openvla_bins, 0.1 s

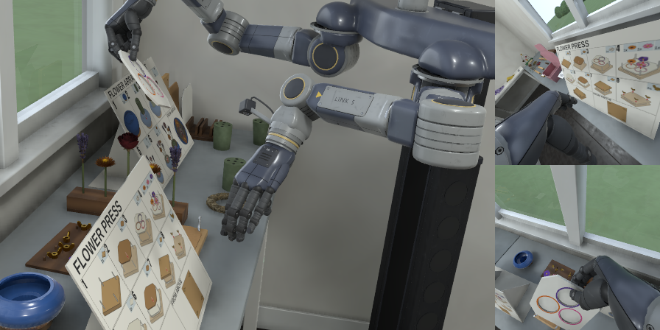R -260 -237 1455, 23 95 -21, -95 26 15, 0, tips 15 39 124, 23 53 125, 6 52 124, -10 43 56, -22 42 51. L 1 96 1168, -10 92 37, 58 -25 77, 96, tips 15 12 123, 21 -106 124, 4 -106 125, -13 -107 122, -28 -104 102. Base. Camera 730, 9 -93 -37

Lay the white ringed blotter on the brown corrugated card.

130 145 120 130 128 119 0 128 128 128 128 128 128 128 128 128 128 128 128 128 128 128 128 128 128 128 128 128 255 128 128 128 128 128 128 128 128 128 128 128 128 128 128 128 128 128 128
